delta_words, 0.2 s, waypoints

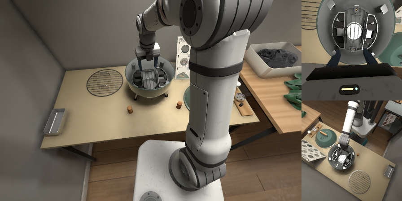R -15 478 529, 1 100 2, 96 -1 28, 72. Camera 1490, 0 84 55, 100 0 0

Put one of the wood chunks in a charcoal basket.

R right 51 down 1 near 24 ccw 6
